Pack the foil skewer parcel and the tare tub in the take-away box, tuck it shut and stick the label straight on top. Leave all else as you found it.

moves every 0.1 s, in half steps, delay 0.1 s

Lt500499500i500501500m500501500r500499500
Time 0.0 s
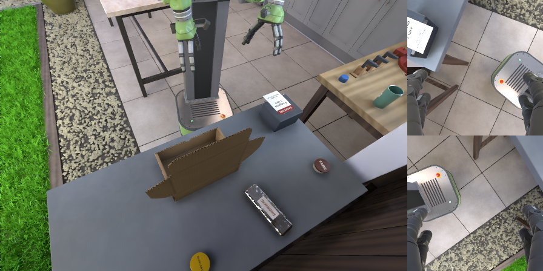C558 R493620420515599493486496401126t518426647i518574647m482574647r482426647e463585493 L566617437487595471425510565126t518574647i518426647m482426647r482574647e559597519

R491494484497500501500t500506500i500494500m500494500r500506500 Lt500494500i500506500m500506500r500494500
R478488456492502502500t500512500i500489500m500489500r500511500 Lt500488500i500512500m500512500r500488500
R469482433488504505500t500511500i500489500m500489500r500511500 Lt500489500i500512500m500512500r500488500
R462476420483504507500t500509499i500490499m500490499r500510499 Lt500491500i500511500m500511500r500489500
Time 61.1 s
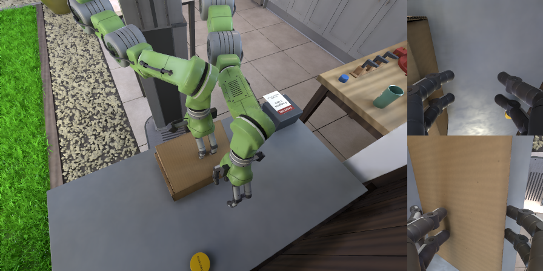C558 R502634327502600495455506589079t518454646i518549647m482549647r482453647e446586384 L524645292490596474544481412059t518538647i518463647m482462647r482538647e519587385

R492528510t500506500i500490500m500490500r500511500 Li500495500
Ri500491500
Rt500507500i500490500m500490499r500512500
Rt500507500i500490500m500489499r500513500 Li500494500
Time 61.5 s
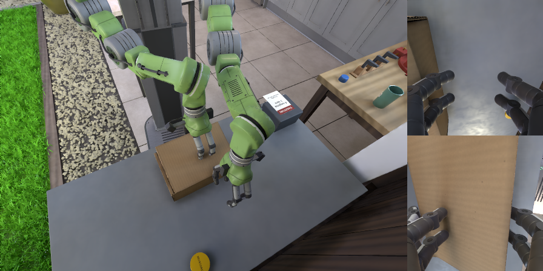C558 R501637328507599486456516588076t518455646i518547647m482547647r482453646e442591388 L524645292490596474544481412059t518538647i518463647m482462647r482538647e519587385

Rt500504500i500494500m500494500r500509500
Rt500502500i500497500m500497500r500507500
Rt500501501i500499500m500499500r500505501
Rt500500501i500501500m500500499r500504501
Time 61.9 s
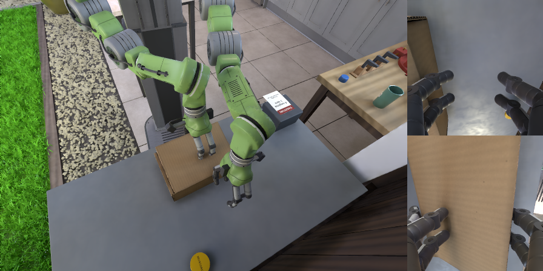C558 R501637328508599486456516588073t518456646i518544647m482545647r482454646e442591389 L524645292490596474544481412060t518538647i518462647m482462647r482538647e519587385

Rm500500499r500503501
Ri500499500m500499500r500503500
Rt500502500i500496500m500496500r500506500
Rt500505500i500491500m500491501r500510500
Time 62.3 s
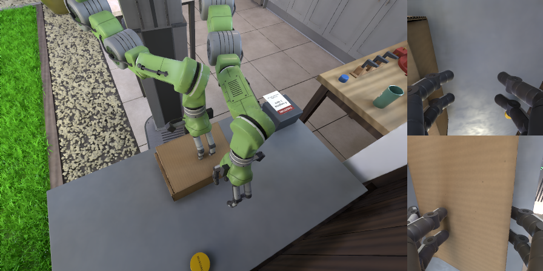C558 R501637328507599486456516588079t518454647i518549647m482549646r482453646e442591389 L524645292490596474544481412060t518538647i518462647m482462647r482538647e519587385

Rt500506500i500489500m500489500r500511500
R498502504t500502500i500493500m500493500r500506500
R496496507t500494501i500503500m500503500r500497501
R491494516t500489500i500509499m500509500r500491500
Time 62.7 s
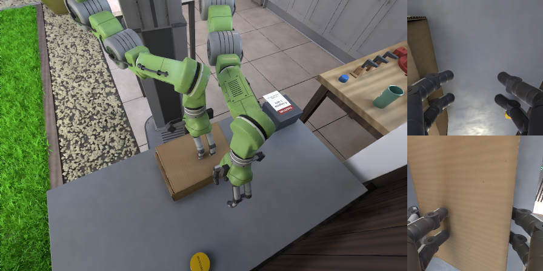C558 R501637328507599486456516588075t518455646i518546647m482546647r482453646e442591389 L524645292490596474544481412060t518538647i518462647m482462647r482538647e519587385

R487492523t500490500i500510499m500509500r500491500 Li500495500
R486490526t500492500m500506500r500493500
R487490525t500498500i500503500r500497500 Li500497500
R488502521m500501500 Li500499500
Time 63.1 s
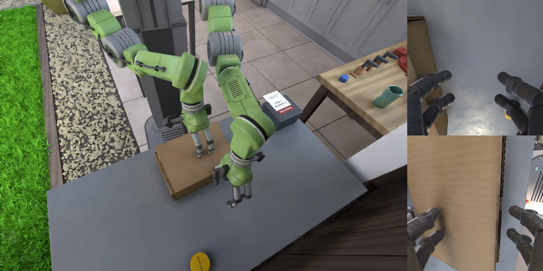C558 R499636331506599487456514588094t518445647i518555647m482555647r482445647e440591391 L524645292490596474544481412063t518538647i518459647m482462647r482538647e519587385

R492512518r500501500
R494524515r500501500 Li500500501
R494534511t500503500 Li500502500
R496532507r500503500 Li500503500
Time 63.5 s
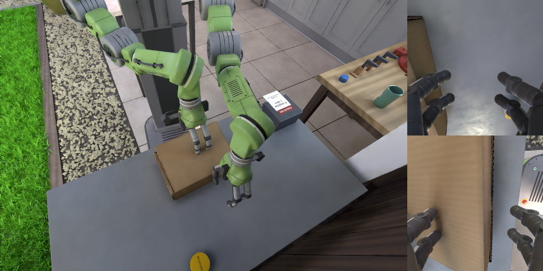C558 R497638335507599487456514588099t518441646i518557647m482556647r482442646e437593394 L524645292490596474544481412064t518538647i518458647m482462647r482538647e519587385

R498530504t500504500r500503500
R499524502r500504500 Li500502500
R499520502r500504501
R499512502
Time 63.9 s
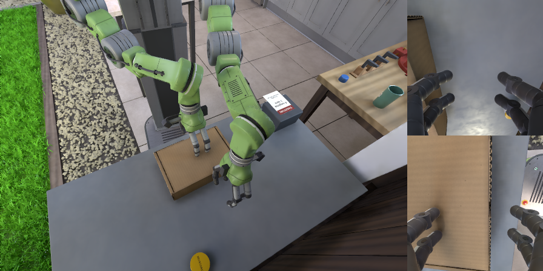C558 R497643336507599487456514588097t518444646i518557647m482556647r482442646e436595395 L524645292490596474544481412061t518538647i518461647m482462647r482538647e519587385

R498512504
Rt500501501
R499506502
R498492504r500504502
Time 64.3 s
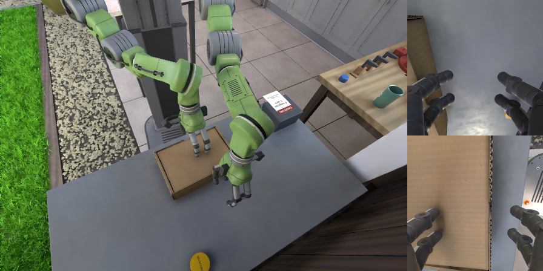C558 R497644336508599486456516588096t518445646i518557647m482556647r482443646e436596395 L524645292490596474544481412061t518538647i518462647m482462647r482538647e519587385

R497480505t501500500
R498480504r500502501
Rt500499500r500499500
Rr500498499
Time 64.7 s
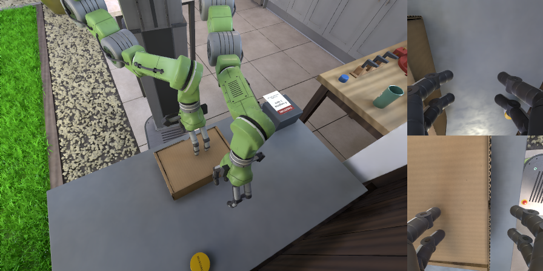C558 R497641336506599488456514588096t519445647i518557647m482556647r482446648e436595395 L524645292490596474544481412061t518538647i518462647m482462647r482538647e519587385

hold
R499496502t500503500i500497500m500498500r500500499 L502494501t500497500i500503500m500503500r500497500
R497478501497506496500t500508500i500491500m500493500r500506500 L507476499499502497500t500492500i500508500m500508500r500492500
R495460497495514493500t500511500i500488500m500489500r500512500 L511454504497504494500t500488500i500512500m500512500r500488500
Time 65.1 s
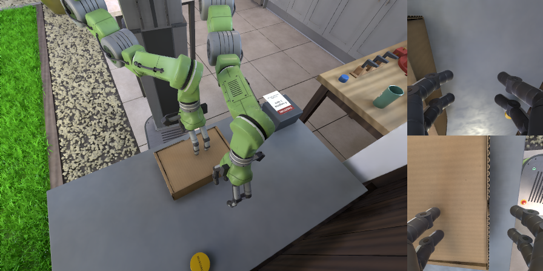C558 R497641336506599488456514589095t519445647i518556647m482556647r482445647e437594394 L524644292490596474544481412060t518538647i518462647m482462647r482537647e519587385

R494450478490530485500t500509500i500488500m500489500r500512500e492492502 L516444534494504490500t500488500i500512500m500512500r500488500e501498503
R494450458487546477500t500506500i500488500m500489500r500512500 L521442566494506485500t500489500i500512500m500511500r500489500e496528557
R493452446488552473500i500488500m500489500r500512500 L519446586491506484500t500496499i500507498m500506499r500494499e493536576
R494456444492552473500t500504500i500488500m500488500r500512500 L516454591493506485500t500499500i500502500m500501500r500498500e491532579
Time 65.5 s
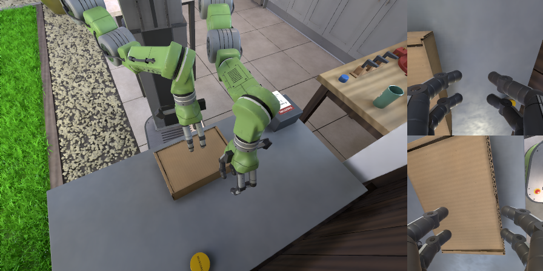C558 R496631331514597479478523595070t519456647i518542647m482544647r482458647e435594395 L528633298496596471540474412032t518523647i518475647m482476647r482524647e519589392

R496460450498554471500t500506500i500488500m500488500r500512500 L509458592491506484500t500499500i500503500m500502500r500498500e488526585
R497468455505554471500t500510500i500488500m500488500r500512500 L501468594489508483500t500493499i500509498m500509498r500491498e482528595
R498474462510552474500t500512500i500495500m500489500r500505500 L487480598486506481500t500498500i500502500m500502500r500498500e478530611
R499478468518552476500t500512500i500495500m500494500r500505500 L475494600481504480500t500497499i500505499m500505499r500495499
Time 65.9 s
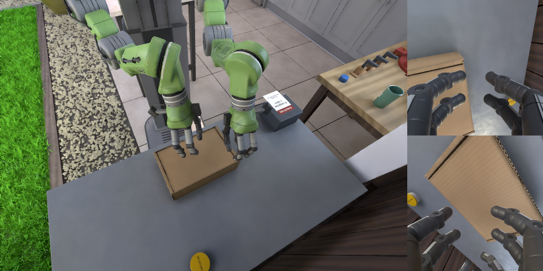C558 R496622319523593470522525594049t519463647i518528647m482530647r482472647e435595391 L530624318506592462531462413023t518520646i518481646m482480646r482519646e515596412

R500478466527550480500t500502499m500497499r500503499 L463506596477502483500t500502501i500496501m500497501r500503501
R502480462532546488500t500505498i500488497m500490497r500512497 L457512591474500488500
R502482458531536494500t500505500i500498500m500498500r500502500 L464510578479500493500
R502482460524524497500t500507499i500495499m500494499r500505499 L474506561486500497500
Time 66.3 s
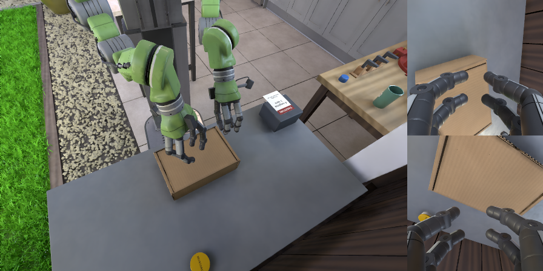C558 R496618312527593476555505583036t519472647i518523647m482523646r482477646e439591382 L525623336516584449525446419020t518519646i518483646m482482646r482517646e511603442

R500488475514512499500t500500501i500504501m500503501r500496501 L486504533r500501500
R499494493t500501500i500501500m500501500r500499500 L493502512498500499500
Ri500503501m500504501r500497501
R496498503498500499500t500501500
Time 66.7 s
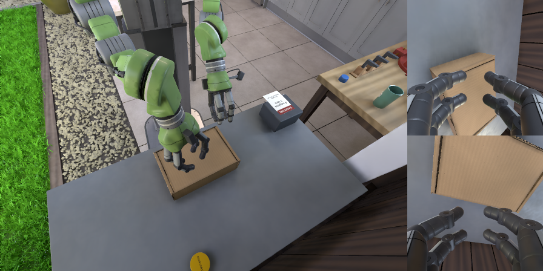C558 R497616306525596487567492573028t519477646i518520646m482520646r482480646e442586373 L520625346518579441523438425024t518520647i518480646m482480646r482520646e511604455

R498498504
hold
hold
B498503501
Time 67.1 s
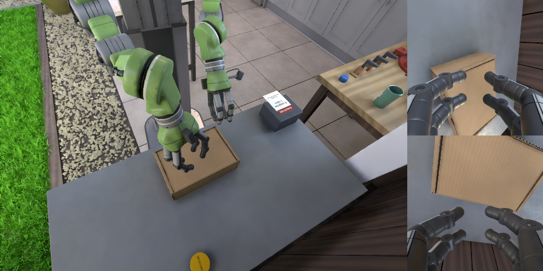C558 R496616306526596487567492573028t519478646i518521647m482522647r482478646e442586374 L520625347519579441523438425024t518520647i518480646m482480646r482520646e511604455

B494511505
B489523511
B484536517
B479545521
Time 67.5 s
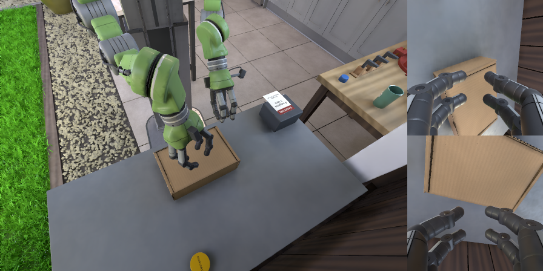C558 R499616308526596487567491574028t519478646i518522647m482522647r482478646e447586377 L523625349520579442524439425024t518520647i518480646m482480646r482520646e515604460

B475551524
B473555526
B473555526
B474552525
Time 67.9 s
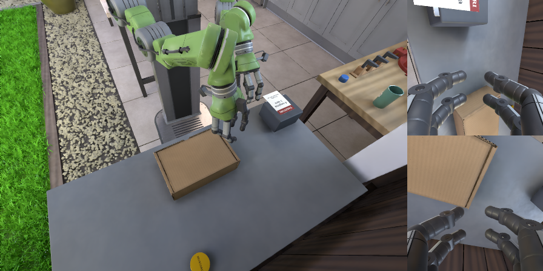C558 R530616331527596489561492579028t519478646i518522647m482522647r482478646e469586394 L550625373523579443530438427024t518520647i518480646m482480646r482520646e531604481

L495500497500500500500 B477546522
B482538518
B487528514
B493516508
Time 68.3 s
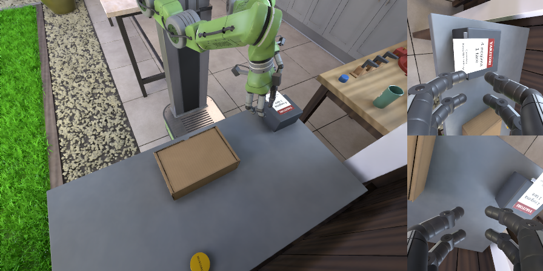C558 R554615352527596491555493583028t519478646i518522647m482522647r482478646e488586410 L571625396527579444535438429024t518520647i518480646m482480646r482520646e545604501

hold
hold
hold
L499498502
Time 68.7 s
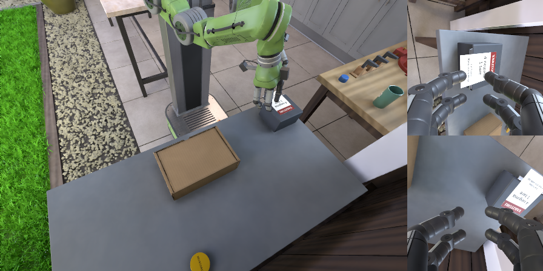C558 R558616356527596491554492584028t519478646i518522647m482522647r482478646e492586413 L575625400528579445536438430024t518520647i518480646m482480646r482520646e548604505

hold
hold
hold
hold
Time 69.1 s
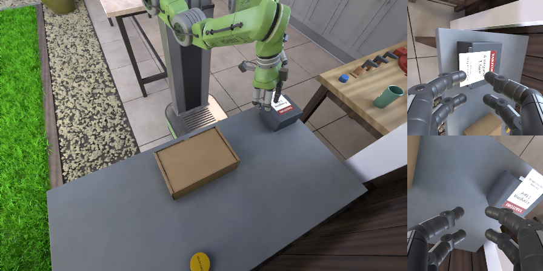C558 R558616356528596491554492584028t519478646i518522647m482522647r482478646e492586414 L574625400528579445536438430024t518520647i518480646m482480646r482520646e547604505

hold
hold
L495522504494498499500
L495546509486498497500
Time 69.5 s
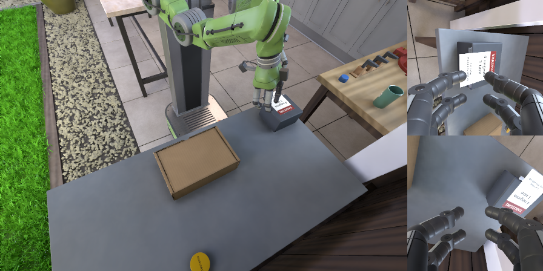C558 R558616356528596491554492584028t519478646i518522647m482522647r482478646e492586414 L574625400528579445536438430024t518520647i518480646m482480646r482520646e547604505

L496552507473500487500
L496546503461500479500
L496536498463502480500
L497524496472502485500
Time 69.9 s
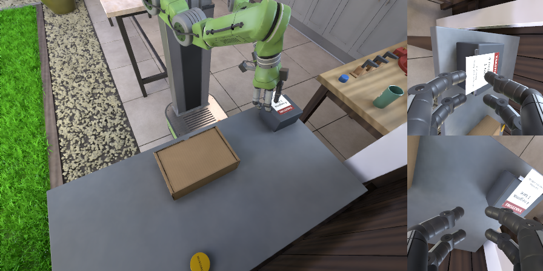C558 R558616356528596491554492584028t519478646i518522647m482522647r482478646e492586414 L574634400533568435532427440024t518520647i518480646m482480646r482520646e547606518

L497512496484502491500
hold
hold
hold
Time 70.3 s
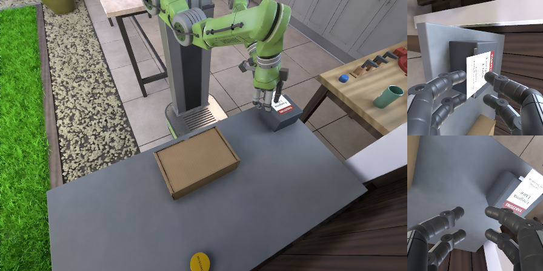C558 R558616356528596491554492584028t519478646i518522647m482522647r482478646e492586413 L574638399538553424524415453024t518520647i518480646m482480646r482520646e548607523

hold
hold
L503510495
L505520487
L507520483
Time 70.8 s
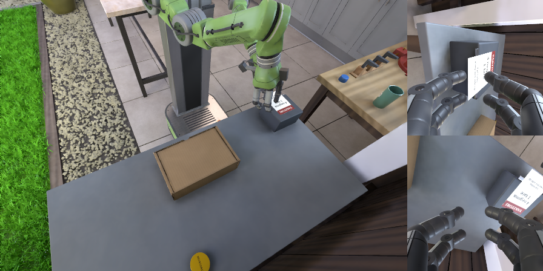C558 R558616356528596491554492584028t519478646i518522647m482522647r482478646e492586414 L574639398538553424524415453024t518520647i518480646m482480646r482520646e548607523

L508518486
L508514486
L505512487
L504506493
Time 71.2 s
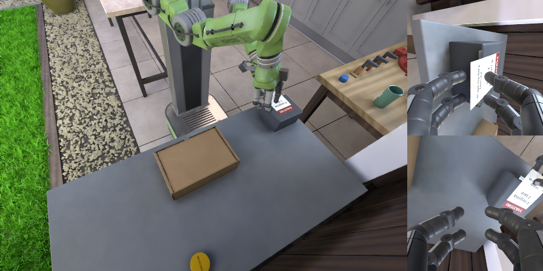C558 R558616356528596491554492584028t519478646i518522647m482522647r482478646e492586414 L576643394538553424524415453024t518520647i518480646m482480646r482520646e547609519

L501500498
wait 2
Lt500497500i500502500m500502500r500498500
Lt500494500i500504500m500504500r500495500
Li500505500m500504500
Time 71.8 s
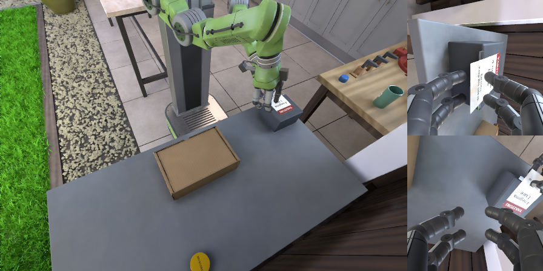C558 R558616356528596491554492584028t519478646i518522647m482522647r482478646e492586414 L577644393538553424524415453023t518519647i518480646m482480646r482520646e547609518

Lt500494500i500505500m500504500r500495500
Lt500494500i500505500m500504500r500495500
Lt500494500i500505500m500504500r500495500
Lt500494500i500505500m500504500r500495500
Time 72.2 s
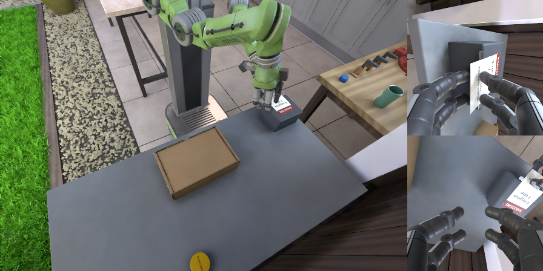C558 R558616356528596491554492584028t519478646i518522647m482522647r482478646e492586414 L577644393538553424524415453010t518511647i518486646m482485646r482514647e547609518

Lt500499500i500505500m500505500r500495500
Li500505500m500505500r500495500
Li500505500m500505500r500495500
Li500502500m500505500r500499500
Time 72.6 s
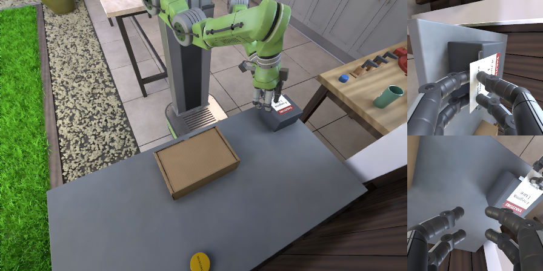C558 R558616356528596491554492584028t519478646i518522647m482522647r482478646e492586414 L577643393538553424524415453002t518509647i518491647m482490647r482509647e547609518

Lt500497499i500502499m500501499r500497499
Lt500493497i500507497m500506497r500492496
Lt501490496i500512495m500510495r500486494
L499496502t501490495i500514493m500513494r500485493
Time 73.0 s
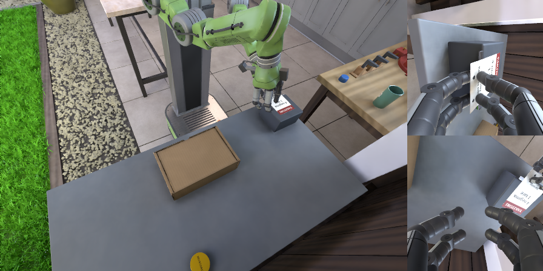C558 R558616356528596491554492584028t519478646i518522647m482522647r482478646e492586414 L577643393538553424524415453000t518508647i518492647m482492646r482508647e547609518

L501482498
L503468495t500491496
L503458490m500510495
L504452489i500510495
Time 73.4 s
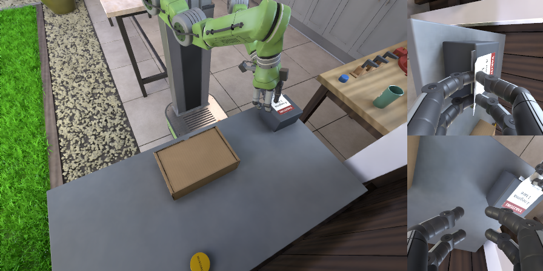C558 R558616356528596491554492584028t519478646i518522647m482522647r482478646e492586413 L577640392538553424524415453000t519507646i518495645m482494645r482506646e547609517

L507450488
L506448485
L509444480
L507446479
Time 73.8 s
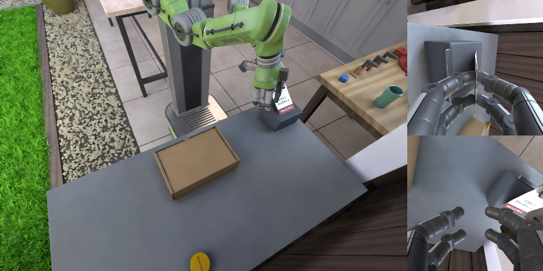C558 R558616356528596491554492584028t519478646i518522647m482522647r482478646e492586414 L579630390538553424524415453000t518507646i518495645m482495645r482506646e547609513

L486460479500498500500
L466476479
L455490482
L454502488500498500500
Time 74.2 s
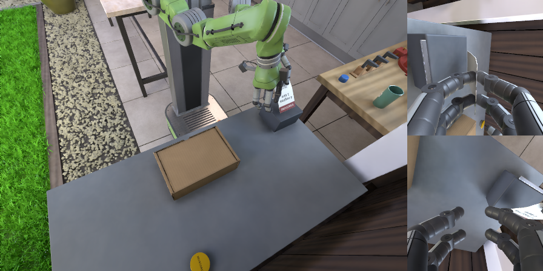C558 R558616356528596491554492584028t519478646i518522647m482522647r482478646e492586414 L576621384539553425524415453000t518507646i518495645m482495645r482506646e548609506

L471504495
hold
hold
L499500502
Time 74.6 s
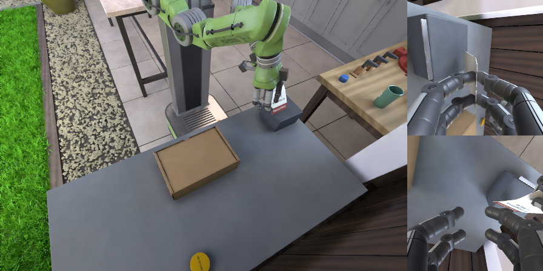C558 R558616356528596491554492584028t519478646i518522647m482522647r482478646e492586414 L570621383540553425525415453000t518507646i518495645m482495645r482506646e550609504

hold
Li500510496m500509496r500486493 B501495500
B503487500
B504478500
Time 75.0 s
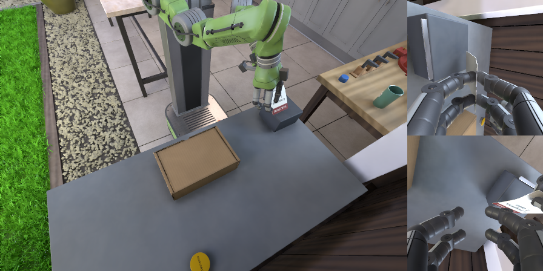C558 R557616356527596491554492584028t519478646i518522647m482522647r482478646e492586413 L570622383539553425525415453000t518507646i518495645m482495645r482506646e549609503

B506469500
B508460500
B509453500
B510447500
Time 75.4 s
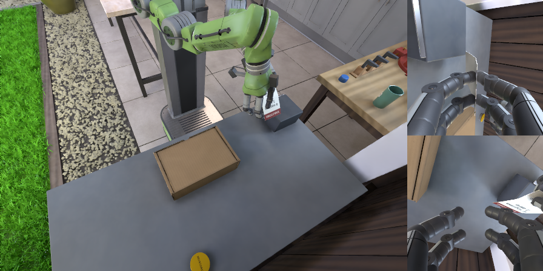C558 R547616347527596491554492584028t519478646i518522647m482522647r482478646e481586405 L560621374539553425525415453000t518507646i518495646m482494645r482506646e539609495

B511442500
B512439500
B513437500
B513437501
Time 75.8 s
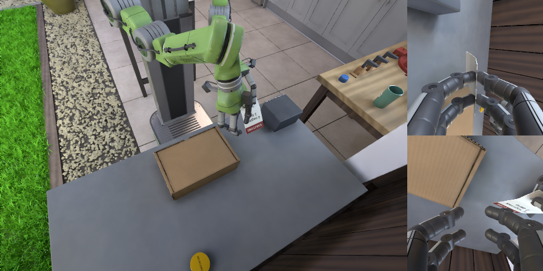C558 R527616332527596491554492584028t519478646i518522647m482522647r482478646e462586389 L540622359539553425525415453000t518507646i518495646m482494645r482506646e519609480

B512437501
B512439500
Li501509496m501508497r501486493 B511442500
B510448500
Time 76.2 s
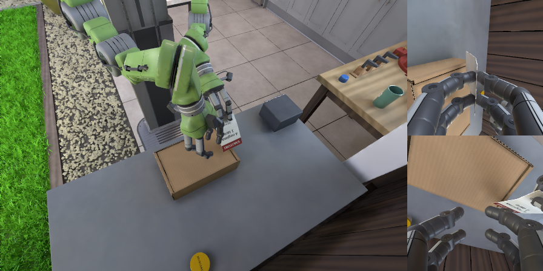C558 R505616314528596491554492584028t519478646i518522647m482522647r482478646e440586372 L518622341539553425525415453000t518507646i518495646m482494645r482506646e497609462

B509454500
B508461500
Lt499491496i501509496m501509496r501486493 B506469500
B504477500
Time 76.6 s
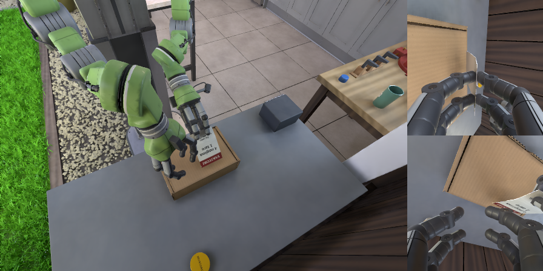C558 R488616300528596491554492584028t519478646i518522647m482522647r482478646e424586359 L501621327540553425525415453000t518507646i518495646m482494645r482506646e481609449

B503486500
hold
hold
hold
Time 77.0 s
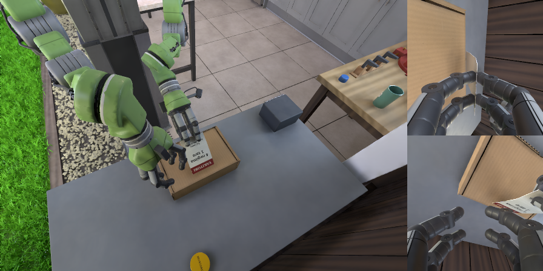C558 R483616296528596491554492584028t519478646i518522647m482522647r482478646e418586354 L496621323540553425525415453000t518506646i518495646m482494645r482506646e475609445

hold
hold
hold
R513514509503500506500 L495516502499500502500
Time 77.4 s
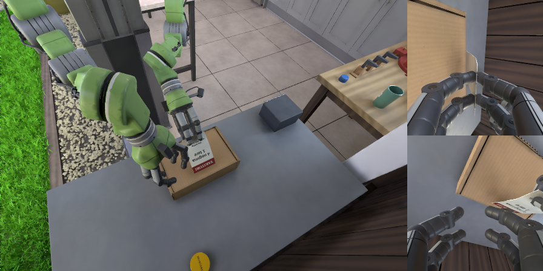C558 R484616297527596491554492584028t519478646i518522647m482522647r482478646e419586354 L497622324539553425525415453000t518506646i518495646m482494645r482506646e476609445

R534530521504500514500 L495532504498498504500
R553542529505498521500 L497536510502498505500
R560548533507498524500 L496534516508500507500
R560552535507498524500 L493534517511502506500
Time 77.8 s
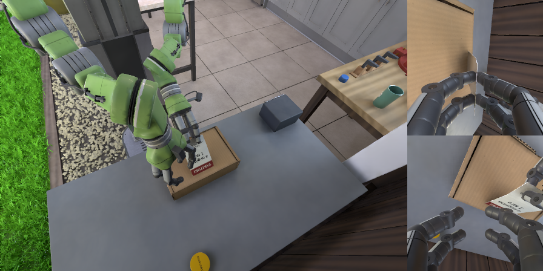C558 R490622300518598494554495584028t519478646i518522647m482522647r482478646e425584353 L495627324539554425527416453000t518506646i518495646m482494645r482506646e476610446

R556550535506498522500 L492534514511502506500
R543546535504500514500 L492534511511500506500
R527540531502500508500 L493530508511500506500
R512534520 L495518504
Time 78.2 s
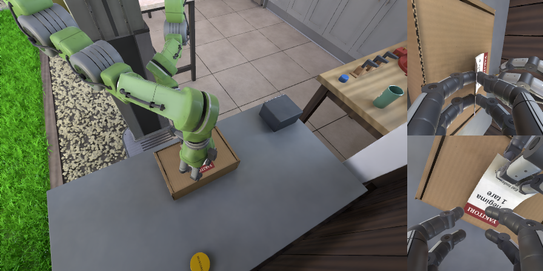C558 R502633308502600500554499584028t519478646i518522647m482522647r482478646e438579352 L495635327536562430531421447000t518506646i518495646m482494645r482506646e476610447

R502528508
R498524504
R496518503 L497498501
R497514501
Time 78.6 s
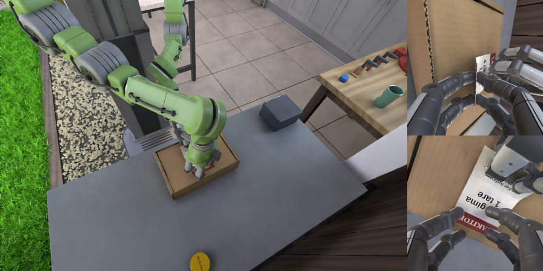C558 R504640310500600500554500584028t519478646i518521646m482522647r482478646e439581353 L494638328535564431532423444000t518506646i518495646m482494645r482506646e475610447

R496514500
R496516500i500502501
hold
hold
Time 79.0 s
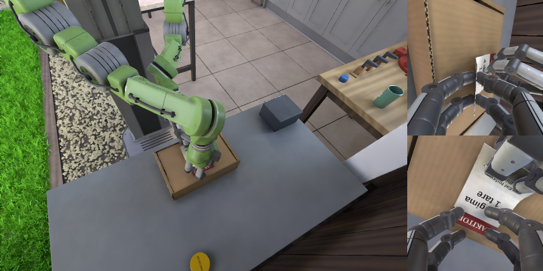C558 R504641310501600500554499584027t519478646i518521646m482522646r482478646e439581353 L494638328535564431532423445000t518506646i518495646m482494645r482506646e475610447

Ri500503502r500499501 L500500500
hold
hold
Rt500500501i500503502
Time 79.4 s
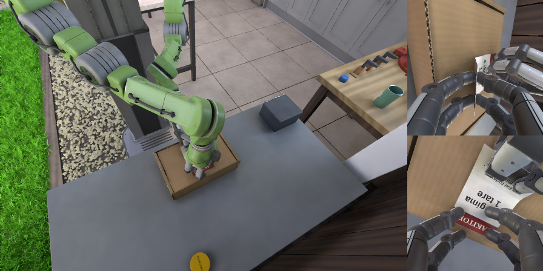C558 R504641310501600500554499584027t519478646i518521646m482522646r482479646e439581353 L494638328535564431532423444000t518506646i518495646m482494645r482506646e475610447

L500500500
Ri500504502
Rm500499500r500498501
Rt499499501i500504502
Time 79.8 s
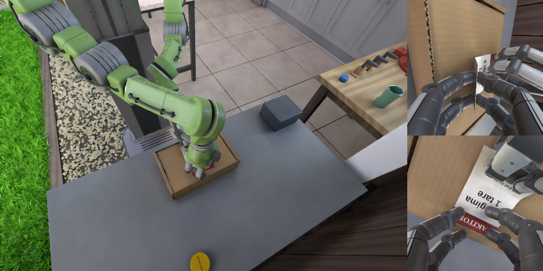C558 R504640310501600500554500584027t519479647i518521646m482523646r482479646e439581353 L494638328535564431532423444000t518506646i518495646m482494645r482506646e475610447

Rr500497501 Lt500494497i500506498m500506498r500491495
L500496500504500502500t500499499i500501499m500501499r500498498
Rt500498500 L498494499505500503500t500502500i500498500m500498500r500502500
Rr500497502 L498494499508500502500t500502500i500498500m500497500r500503500
